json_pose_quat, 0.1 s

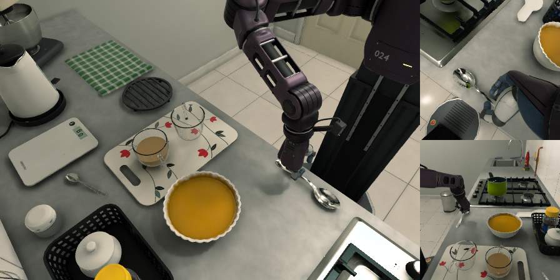R 411 -12 967, -56 20 -80, 83 6 -56, 8, tips 14 25 91, 15 54 91, 5 37 63, -8 34 56, -18 33 50. Camera 842 118 1539, -43 -49 -76, -73 69 -4
{"arm": {"position": [0.411, -0.012, 0.967], "rotation": [0.285, -0.672, -0.671, 0.133], "gripper": 0.008, "thumb": [0.014, 0.025, 0.091], "index": [0.015, 0.054, 0.091], "middle": [0.005, 0.037, 0.063], "ring": [-0.008, 0.034, 0.056], "little": [-0.018, 0.033, 0.050]}}

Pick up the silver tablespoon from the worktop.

{"arm": {"position": [0.411, -0.012, 0.945], "middle": [0.005, 0.037, 0.062], "ring": [-0.009, 0.034, 0.055]}}
